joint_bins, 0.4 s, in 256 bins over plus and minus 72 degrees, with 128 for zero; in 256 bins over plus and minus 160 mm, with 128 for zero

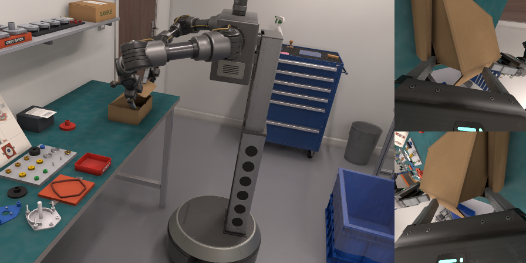R joints 77 39 -103 109 -31 2 -25, 477 -68 139, 3 71 -70, -3 -70 -71, 110. L joints 85 38 -113 105 -26 10 -27, 485 83 140, -3 -71 -71, -4 -71 71, 110. Torso joints 852. Base. Camera 21 1706 791, 8 -90 -44, -98 -14 11

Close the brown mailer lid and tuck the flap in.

129 128 129 130 126 126 134 255 127 128 127 125 128 131 125 255 128 128 128 128
